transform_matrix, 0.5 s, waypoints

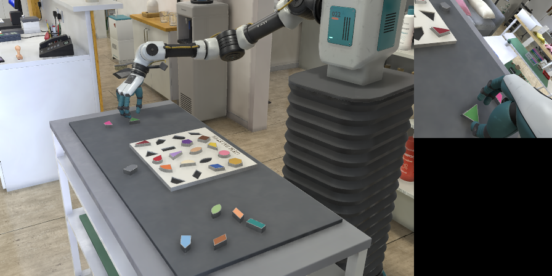R 464 -587 854, 0 0 -100, 97 26 0, 38, tips 15 20 124, 24 73 125, 6 73 126, -10 41 66, -21 39 60. Base. Camera 1205 755 1426, -58 -71 -41, -77 63 0
matrix: -0.262 0.965 0.002 0.464 0.965 0.262 -0.003 -0.587 -0.003 0.001 -1.000 0.854; gripper: 0.038; thumb: 0.015 0.020 0.124; index: 0.024 0.073 0.125; middle: 0.006 0.073 0.126; ring: -0.010 0.041 0.066; little: -0.021 0.039 0.060
base: 0.000 0.000 0.000

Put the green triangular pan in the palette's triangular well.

matrix: -0.262 0.965 0.001 0.465 0.965 0.262 -0.002 -0.586 -0.002 0.001 -1.000 0.830; gripper: 0.027; thumb: 0.015 0.025 0.124; index: 0.024 0.067 0.125; middle: 0.006 0.066 0.126
